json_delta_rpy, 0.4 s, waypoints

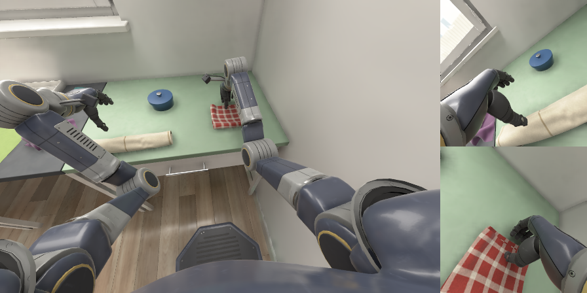R 694 -123 828, -9 0 -100, 100 0 -9, 39, tips 14 20 124, 21 74 125, 4 74 125, -13 74 122, -28 76 109. L 541 318 951, 26 -1 -97, -97 -1 -26, 90, tips 14 6 124, 21 -100 125, 4 -100 125, -12 -100 122, -27 -96 106. Base. Head -9 54. Camera 106 -10 1298, 57 -9 -82, -15 -99 0

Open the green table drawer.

{"right": {"position": {"x": 9.7, "y": -0.3, "z": 0.3}, "rotation": {"roll": 0.2, "pitch": -4.7, "yaw": 0.0}, "grip": 0.54, "thumb": {"thumb_x": 0.4, "thumb_y": -7.3, "thumb_z": 0.0}, "index": {"index_x": 0.0, "index_y": 6.9, "index_z": 0.0}, "middle": {"middle_x": 0.0, "middle_y": 6.6, "middle_z": 0.0}, "ring": {"ring_x": 0.0, "ring_y": 6.8, "ring_z": 0.0}, "little": {"little_x": 0.0, "little_y": 6.7, "little_z": 0.0}}, "left": {"position": {"x": 0.0, "y": -0.2, "z": 0.0}, "thumb": {"thumb_x": 0.1, "thumb_y": 0.0, "thumb_z": 0.0}, "index": {"index_x": -0.1, "index_y": 0.1, "index_z": 0.0}, "middle": {"middle_x": 0.0, "middle_y": -0.2, "middle_z": 0.0}, "ring": {"ring_x": 0.0, "ring_y": -0.2, "ring_z": 0.0}, "little": {"little_x": -0.7, "little_y": -2.8, "little_z": -1.1}}, "head": {"pan": 0.0, "tilt": -0.1}}
